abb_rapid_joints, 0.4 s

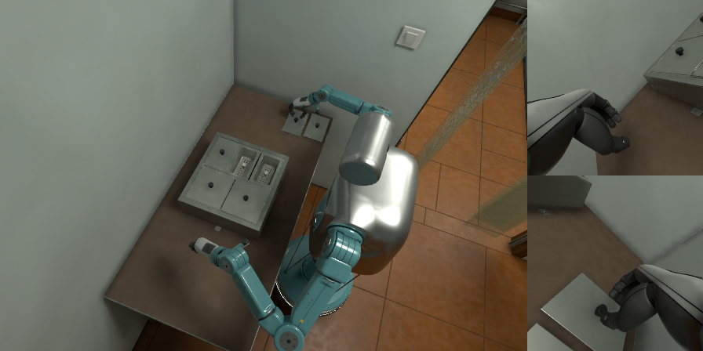R joints -17 57 21 90 69 -49 -16, 391 -564 64, 0 0 -100, 100 0 0, 30, tips 15 25 124, 21 69 125, 4 70 125. L joints 17 58 -9 123 44 -65 27, 491 332 208, 20 -3 -98, -97 14 -20, 28, tips 15 -25 125, 22 -69 125, 4 -69 126. Torso joints 333. Base. Camera 227 656 1426, 12 -50 -86, -93 -35 7
T_ROB_R: MoveAbsJ [-16.7,56.7,21.4,89.7,68.9,-49.2,-15.6], vmax, fine, tool0;
T_ROB_R: g_MoveTo 29.8;
T_ROB_R: Set_thumb [15.3,24.5,124.2];
T_ROB_R: Set_index [21.5,69.2,125.3];
T_ROB_R: Set_middle [3.9,69.6,125.5];
T_ROB_L: MoveAbsJ [16.9,58.4,-8.9,122.6,43.6,-64.7,27.2], vmax, fine, tool0;
T_ROB_L: g_MoveTo 28.3;
T_ROB_L: Set_thumb [14.9,-25.3,124.8];
T_ROB_L: Set_index [21.7,-68.6,125.3];
T_ROB_L: Set_middle [4.5,-68.6,125.5];
Set_torso [332.9];
Set_base [0.0,0.0,0.0];

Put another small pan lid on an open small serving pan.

T_ROB_R: MoveAbsJ [-14.2,54.4,17.6,85.8,68.5,-45.9,-18.9], vmax, fine, tool0;
T_ROB_R: g_MoveTo 31.7;
T_ROB_R: Set_thumb [15.5,23.8,124.2];
T_ROB_R: Set_index [21.5,70.2,125.3];
T_ROB_R: Set_middle [3.9,70.1,125.4];
T_ROB_L: g_MoveTo 28.7;
T_ROB_L: Set_thumb [15.0,-24.8,124.8];
T_ROB_L: Set_index [21.6,-69.3,125.3];
